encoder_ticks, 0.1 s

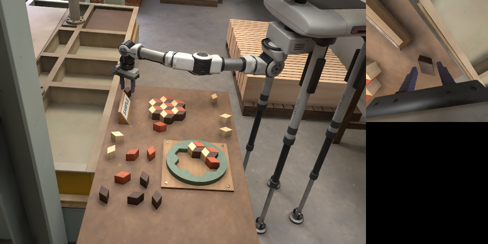R joints -5 94 96 45 82 89 -85, 901 -201 45, -1 -1 -100, 72 -69 0, 50. Torso joints 616. Base. Camera 1164 1357 1020, -28 -75 -59, -95 29 9
1986,3121,3137,2556,2984,3063,1081,50,616,0,0,2048

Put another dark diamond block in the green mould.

1986,3121,3137,2556,2984,3063,1081,10,616,0,0,2048
